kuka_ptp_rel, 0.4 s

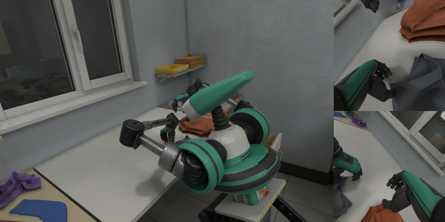R joints 97 61 -45 104 86 -79 6, 599 -228 959, 11 7 -99, 83 55 13, 39, tips 15 20 124, 21 74 126, 4 75 125, -12 75 122, -27 77 109. L joints 131 19 -106 105 69 -62 73, 551 -75 808, 2 1 -100, -93 37 -2, 40, tips 14 -19 124, 21 -74 125, 4 -74 125, -13 -75 122, -28 -77 109. Torso joints 87. Base. Camera -306 691 1442, 70 -62 -35, -69 -72 -9

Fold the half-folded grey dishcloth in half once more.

R: GRIP(39.0)
L: PTP_REL {A1 -0.58, A2 -0.23, A3 -0.37, A4 -0.04, A5 -0.85, A6 0.26, A7 0.52}
L: GRIP(39.7)
